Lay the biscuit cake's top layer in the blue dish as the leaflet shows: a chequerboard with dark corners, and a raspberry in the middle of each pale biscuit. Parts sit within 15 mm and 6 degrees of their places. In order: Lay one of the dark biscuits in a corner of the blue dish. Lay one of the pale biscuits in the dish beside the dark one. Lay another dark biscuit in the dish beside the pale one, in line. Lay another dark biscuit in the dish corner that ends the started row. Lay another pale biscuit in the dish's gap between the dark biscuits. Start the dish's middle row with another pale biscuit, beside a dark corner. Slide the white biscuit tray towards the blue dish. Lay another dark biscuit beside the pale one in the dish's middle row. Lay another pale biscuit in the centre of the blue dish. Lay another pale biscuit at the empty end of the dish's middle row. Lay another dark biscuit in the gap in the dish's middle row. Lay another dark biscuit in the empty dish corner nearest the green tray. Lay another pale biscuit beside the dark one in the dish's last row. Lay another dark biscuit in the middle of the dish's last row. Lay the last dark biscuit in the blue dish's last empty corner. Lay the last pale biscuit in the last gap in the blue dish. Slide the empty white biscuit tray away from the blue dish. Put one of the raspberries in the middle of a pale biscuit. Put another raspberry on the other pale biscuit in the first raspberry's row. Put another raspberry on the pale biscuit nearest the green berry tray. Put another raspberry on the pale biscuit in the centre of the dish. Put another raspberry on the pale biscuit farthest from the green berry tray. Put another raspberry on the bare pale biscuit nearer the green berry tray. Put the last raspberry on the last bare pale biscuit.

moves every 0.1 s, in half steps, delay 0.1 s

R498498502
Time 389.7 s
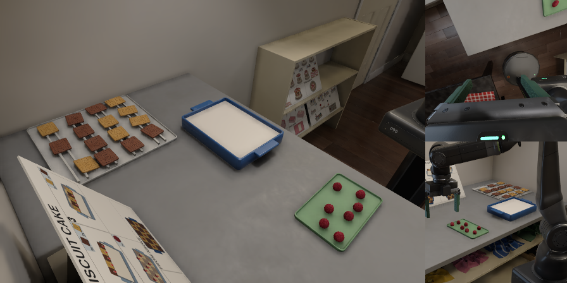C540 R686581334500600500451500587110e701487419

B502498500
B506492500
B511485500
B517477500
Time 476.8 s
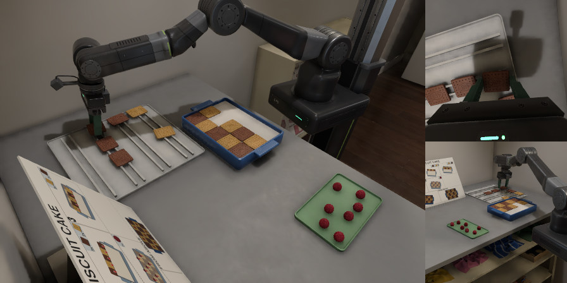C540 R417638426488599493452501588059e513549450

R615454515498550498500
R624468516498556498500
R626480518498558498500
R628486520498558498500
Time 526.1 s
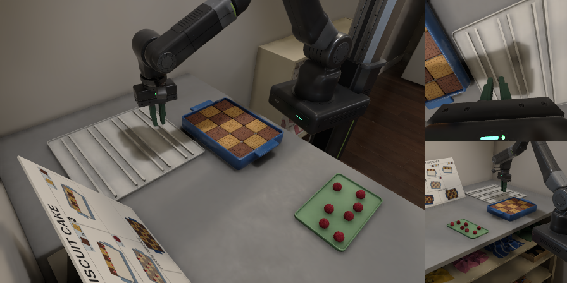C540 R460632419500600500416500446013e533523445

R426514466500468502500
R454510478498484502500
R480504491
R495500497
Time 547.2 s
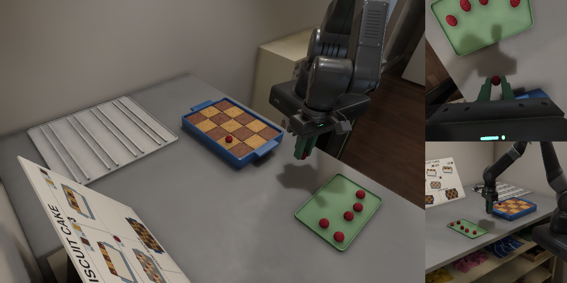C540 R561629392501600499411500455021e591496440

R398490563
R396492566
R396494566
R398496565
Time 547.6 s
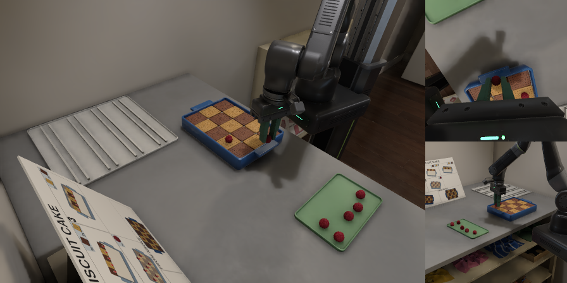C540 R539627406501600499411500455021e580496446

R398500565
R398504565
R398508563
R400514563
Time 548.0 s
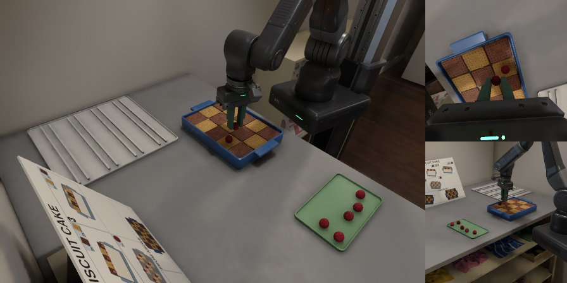C540 R517628419501600499411500455021e568498450

R408520560
R432520544
R457518526
R482516513
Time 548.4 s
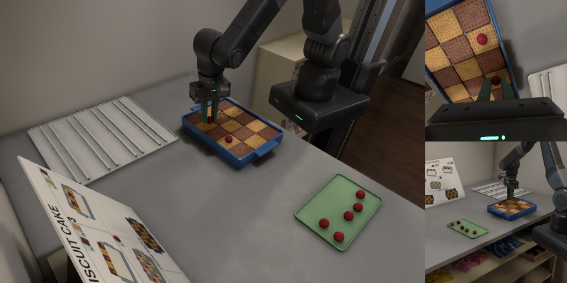C540 R502632429501600500411500455021e557502451

R495516505
R502514500
R502508500
hold
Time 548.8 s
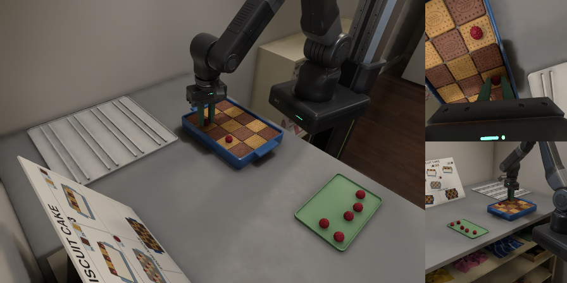C540 R501635429500600500411500455021e555504450

R500500502
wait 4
R502498500
R504498499
hold
hold
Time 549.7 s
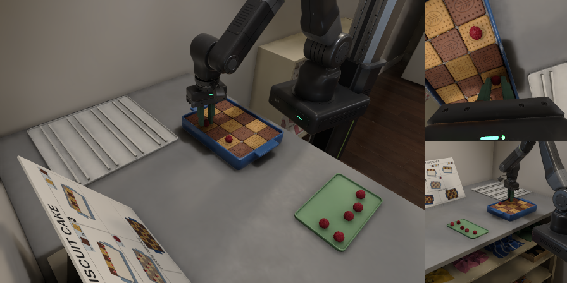C540 R501635429500600500411500455021e555504450

hold
R500498502500500500509
hold
hold
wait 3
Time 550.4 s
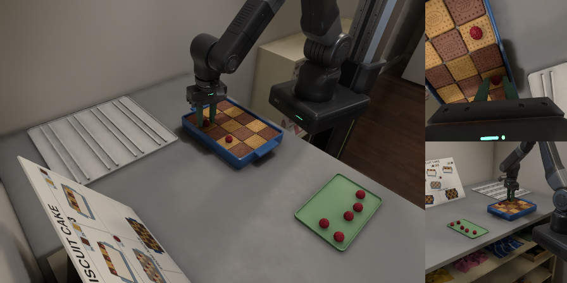C540 R501635429500600500411500455030e555504450

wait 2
R504480497
R511464490500500500504
R535462463
R561474430
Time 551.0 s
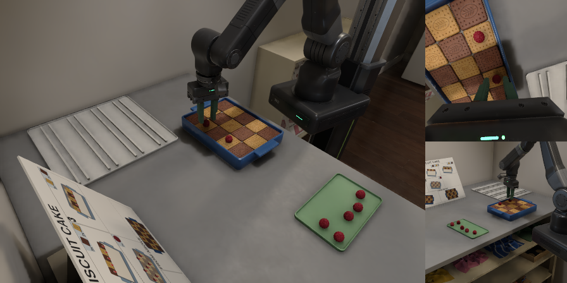C540 R504629426500600500411500455034e560501451

R576484412
R580494409
R580498409
R581500407
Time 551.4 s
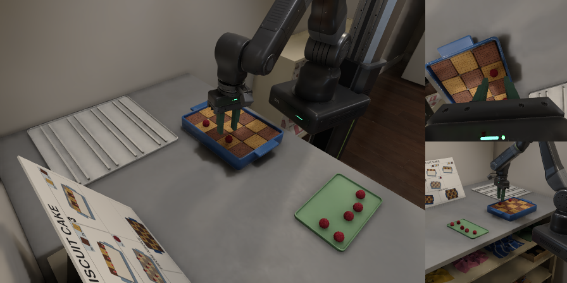C540 R521627406500600500411500455034e570500443

R581504407
R579506407
R580508409
R580508409
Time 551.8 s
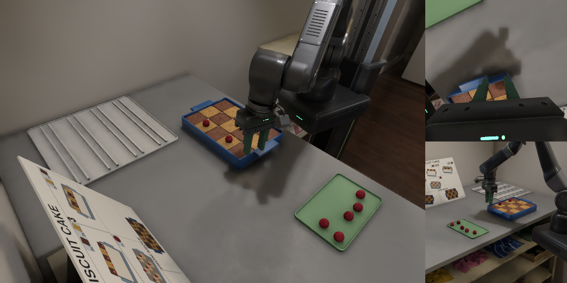C540 R538629386500600500411500455034e579502434

R580510409
R579512407
R579514407
R578514410
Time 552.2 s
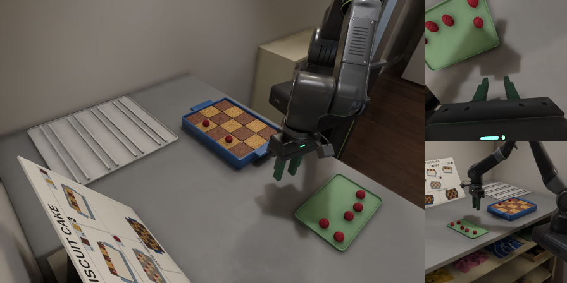C540 R553631368500600500411500455034e585506426

R576518414
R571520421
R554518440
R533512463
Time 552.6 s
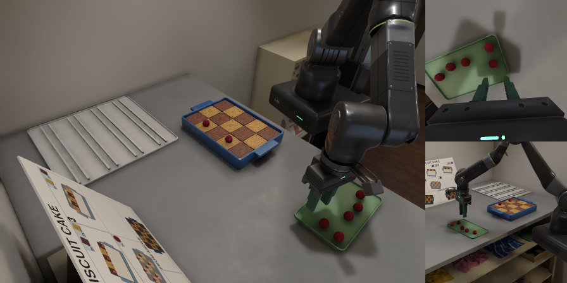C540 R569635350500600501411500455034e593513415

R514506484
hold
hold
hold
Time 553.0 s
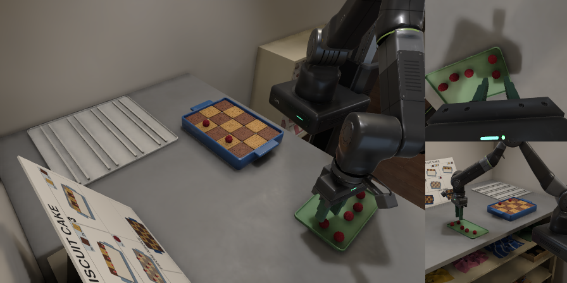C540 R572637346500600500411500455034e595516411

hold
hold
R499496504
hold
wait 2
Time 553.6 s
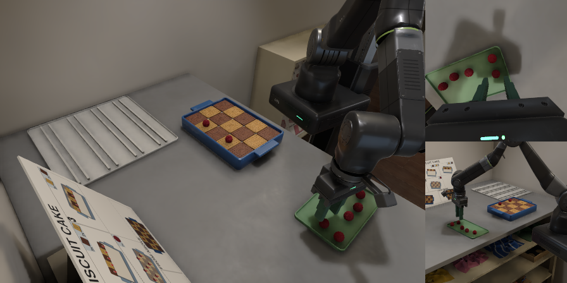C540 R571636347500600500411500455034e595516412

R502518498
R503534495
R504534497
R502522500500500500489
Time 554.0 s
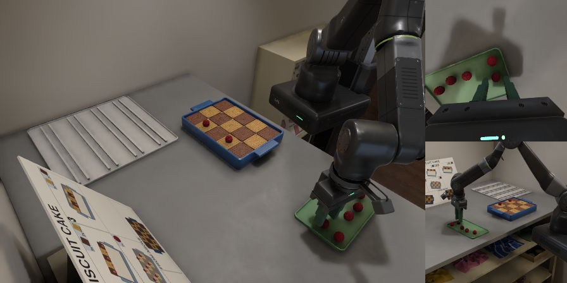C540 R572642346500600500411500455034e595519409

R500512502
R500506502
hold
hold
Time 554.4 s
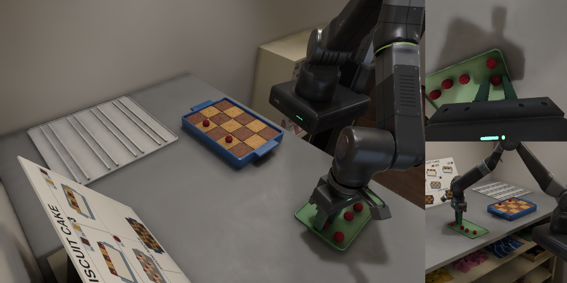C540 R572644346500600500411500455023e595520408

hold
hold
hold
hold
R500498502500500500497
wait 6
R499478504
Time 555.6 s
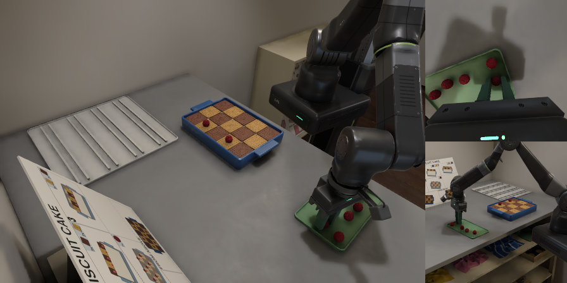C540 R572644346500600500411500455021e595520408

R496456513
R479442548
R460442583
R447452607
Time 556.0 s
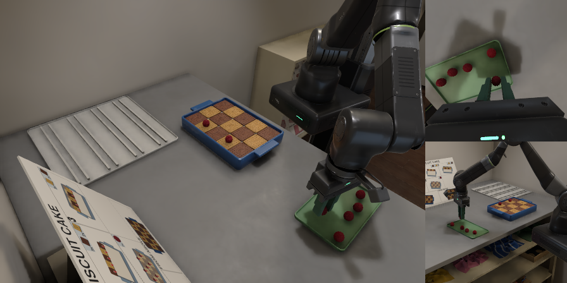C540 R567634355500600500411500455021e593511417

R444468615
R441482620
R441488622
R441494622
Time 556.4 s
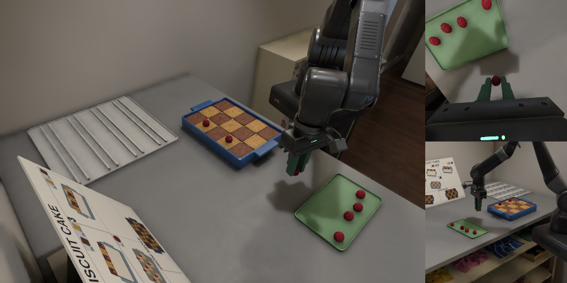C540 R555629380500600500411500455021e587501432

R441500620
R440506618
R446512611
R460514583
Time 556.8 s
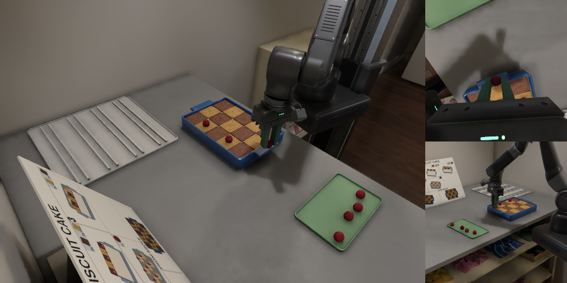C540 R542630404501600500411500455021e580497443

R475514552
R487514524
R495516509
R500514502
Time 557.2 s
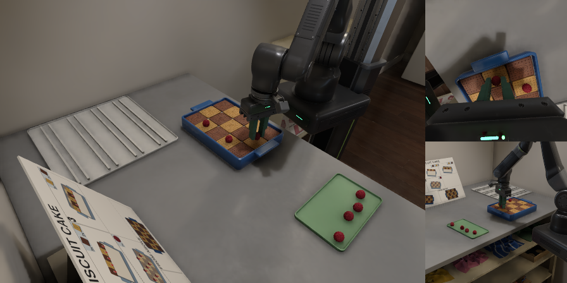C540 R539633411500600500411500455021e577497444

R500510502
hold
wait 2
R502498500500500500509
hold
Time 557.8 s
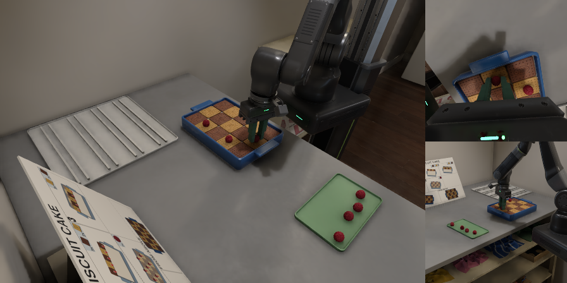C540 R538635411500600500411500455021e577498443

hold
hold
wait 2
R502482502
R507466495500500500504
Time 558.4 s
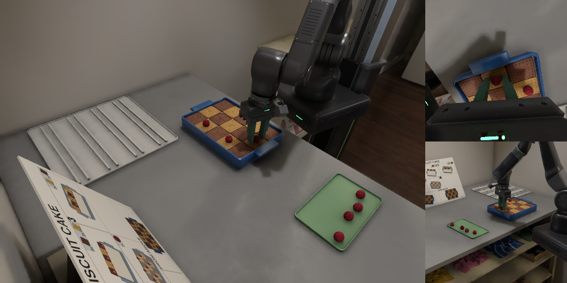C540 R539635411500600501411501455030e577497444

R531470465
R557482433
R570492415
R574498412
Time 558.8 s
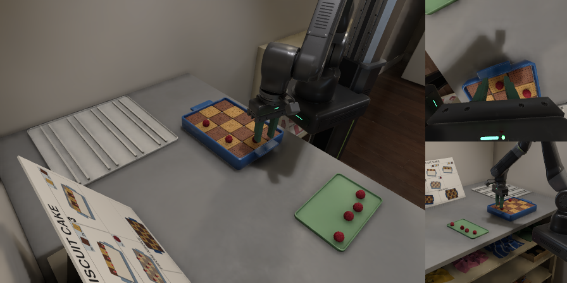C540 R547629401500600501411500455034e585497441

R574502412
R574504412
R574506412
R574508414
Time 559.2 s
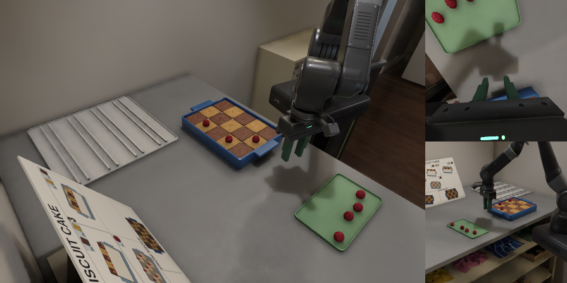C540 R563630382500600501411500455034e592500432

R574510412
R574514412
R571518417
R566520424
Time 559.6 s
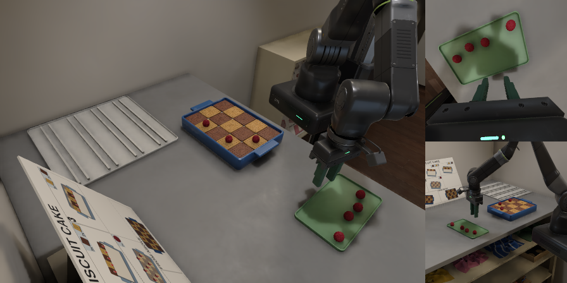C540 R577632365500600501411500455034e598505424

R548518444
R530516467
R512508486
hold
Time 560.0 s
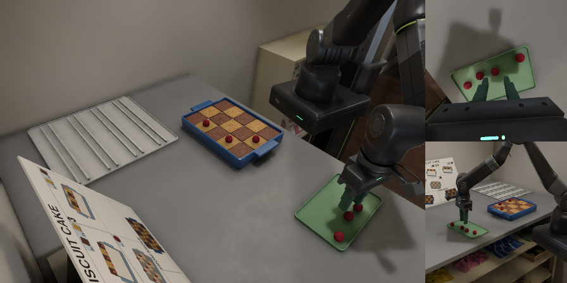C540 R588636352500600501411500455034e604512416

hold
R500498502
R500498502498498500500
R500498502498484500500
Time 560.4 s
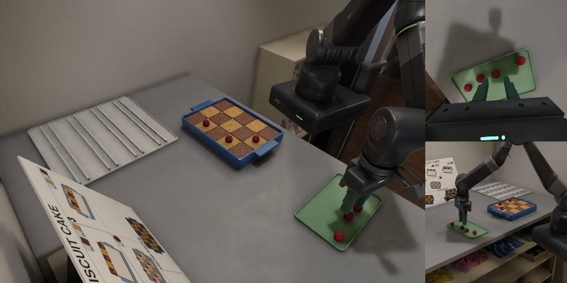C540 R588637352500600500411500455034e604512415

R500498502500470500500
R502498502500466500500
R502500502500470500500
R500498502500480500500
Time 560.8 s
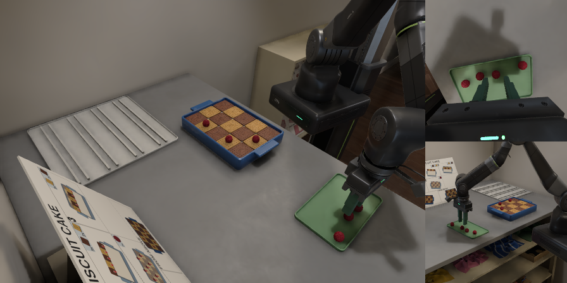C540 R588637352500600500423500436034e604512415

hold
hold
hold
R502516502
R502534500
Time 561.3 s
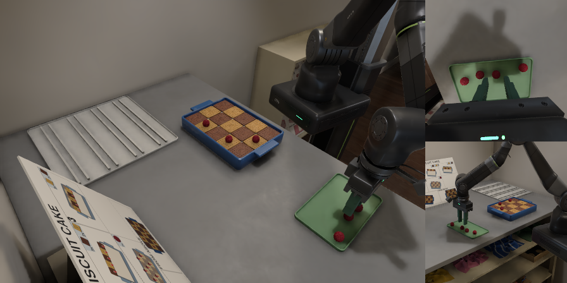C540 R588637352500600500425500433034e604513415

R502536500
R500524500500500500489
R500512502
R500504502
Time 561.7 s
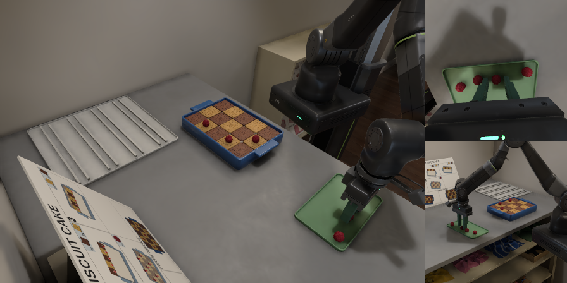C540 R589644351500600501425501433033e604516411

R500500502
hold
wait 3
R500498502498500500497
hold
